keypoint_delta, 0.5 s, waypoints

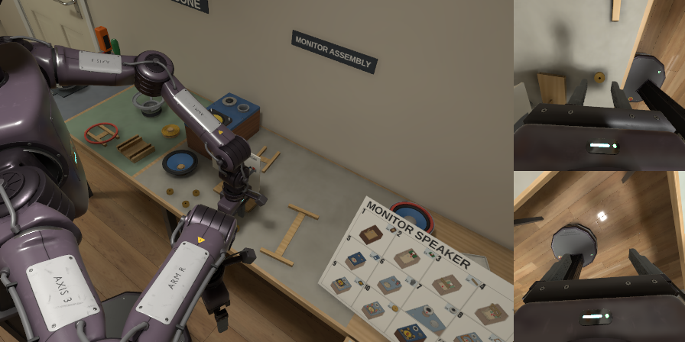R -85 787 361, 0 100 0, 45 0 -89, 110. L -47 921 691, 0 100 0, -56 0 -83, 44. Base. Camera 979, 1 71 70, 100 -2 0

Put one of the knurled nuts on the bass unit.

R500500500500500500500500500 L500538500499500500500501500 B500500500
